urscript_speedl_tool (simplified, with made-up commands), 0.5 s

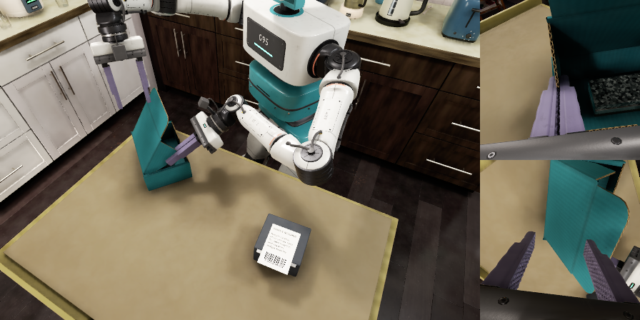R -308 522 696, 9 95 -29, 92 3 40, 68. L -215 672 603, -80 50 -34, -40 0 92, 2. Base. Camera 1632, 0 75 67, 100 0 0

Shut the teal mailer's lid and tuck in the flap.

right: speedl(in_tool([-0.006, 0.069, 0.077, 0.00, 0.00, 0.00]), a=5)
right: rq_move(119)
left: speedl(in_tool([0.000, 0.000, 0.000, 0.00, 0.00, 0.00]), a=5)
left: rq_move(255)
set_base([0.000, 0.000, 0.000])
